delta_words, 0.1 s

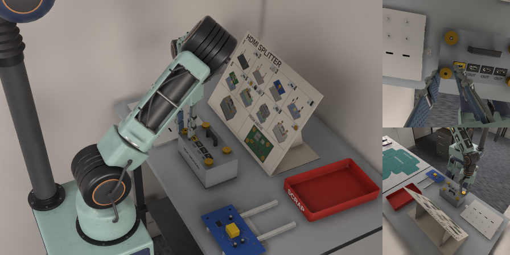R -20 1007 1201, 0 100 1, 77 1 -63, 31. Base. Camera 1970, 0 64 77, 100 0 0

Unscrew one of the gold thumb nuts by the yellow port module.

R down 1 away 1 ccw 2 open 9 B500500500
